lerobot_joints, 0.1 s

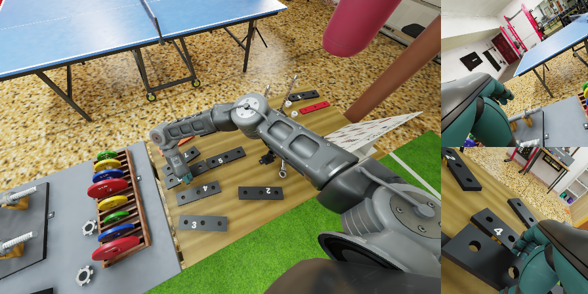R joints 79 17 -114 57 127 -85 -132, 504 -125 54, 0 0 -100, -96 30 0, 49, tips 15 15 125, 23 79 125, 6 79 125, -10 42 57. L joints -10 76 18 137 45 -61 48, 498 342 367, 39 -1 -92, -92 0 -39, 96, tips 15 12 123, 21 -106 124, 4 -106 125, -13 -107 122. Torso joints 371. Base. Head -45 60. Camera 207 -47 759, 35 -35 -87, -71 -71 0
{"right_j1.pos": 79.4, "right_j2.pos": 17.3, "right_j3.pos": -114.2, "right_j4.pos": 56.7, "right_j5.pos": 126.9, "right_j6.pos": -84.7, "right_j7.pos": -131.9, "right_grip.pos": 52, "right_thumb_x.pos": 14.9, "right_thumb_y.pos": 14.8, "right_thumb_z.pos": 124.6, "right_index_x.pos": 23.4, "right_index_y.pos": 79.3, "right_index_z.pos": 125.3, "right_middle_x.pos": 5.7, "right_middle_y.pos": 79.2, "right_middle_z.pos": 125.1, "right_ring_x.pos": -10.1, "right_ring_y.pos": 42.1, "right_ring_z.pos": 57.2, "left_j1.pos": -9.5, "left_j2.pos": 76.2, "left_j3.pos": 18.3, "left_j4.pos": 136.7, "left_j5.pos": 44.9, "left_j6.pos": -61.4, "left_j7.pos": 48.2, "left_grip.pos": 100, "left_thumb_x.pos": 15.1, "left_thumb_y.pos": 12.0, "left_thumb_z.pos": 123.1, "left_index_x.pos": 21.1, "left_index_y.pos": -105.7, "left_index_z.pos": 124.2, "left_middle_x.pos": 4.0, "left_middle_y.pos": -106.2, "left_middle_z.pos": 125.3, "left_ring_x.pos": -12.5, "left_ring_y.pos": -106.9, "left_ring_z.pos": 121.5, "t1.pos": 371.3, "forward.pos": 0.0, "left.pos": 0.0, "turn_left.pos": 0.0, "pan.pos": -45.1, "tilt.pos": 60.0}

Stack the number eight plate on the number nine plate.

{"right_j1.pos": 84.5, "right_j2.pos": 25.8, "right_j3.pos": -114.0, "right_j4.pos": 66.9, "right_j5.pos": 129.9, "right_j6.pos": -82.0, "right_j7.pos": -123.4, "right_grip.pos": 36, "right_thumb_x.pos": 18.8, "right_thumb_y.pos": 57.8, "right_thumb_z.pos": 109.6, "right_index_x.pos": 21.6, "right_index_y.pos": 55.6, "right_index_z.pos": 120.2, "right_middle_x.pos": 5.3, "right_middle_y.pos": 56.6, "right_middle_z.pos": 117.9, "right_ring_x.pos": -10.1, "right_ring_y.pos": 43.1, "right_ring_z.pos": 55.2, "left_j1.pos": -9.6, "left_j2.pos": 76.1, "left_j3.pos": 18.1, "left_j4.pos": 136.7, "left_j5.pos": 44.6, "left_j6.pos": -61.2, "left_j7.pos": 48.2, "left_grip.pos": 100, "left_thumb_x.pos": 15.0, "left_thumb_y.pos": 12.0, "left_thumb_z.pos": 123.1, "left_index_x.pos": 21.1, "left_index_y.pos": -105.7, "left_index_z.pos": 124.2, "left_middle_x.pos": 4.0, "left_middle_y.pos": -106.2, "left_middle_z.pos": 125.3, "left_ring_x.pos": -12.6, "left_ring_y.pos": -106.9, "left_ring_z.pos": 121.5, "t1.pos": 372.9, "forward.pos": 0.1, "left.pos": 0.0, "turn_left.pos": 0.0, "pan.pos": -45.2, "tilt.pos": 60.1}
